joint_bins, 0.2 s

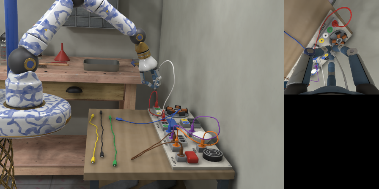R joints -53 35 -23 94 19 31 -4, 547 339 159, 35 19 -92, 83 38 40, 6, tips 0 -10 144, 10 5 145, -11 6 146. Torso joints 530. Base. Camera 665 -1264 562, -10 96 -27, 99 13 6

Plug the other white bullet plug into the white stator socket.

144 140 148 141 139 80 112 17 128 128 128 128 128 128 128 128 128 128 128 128 128
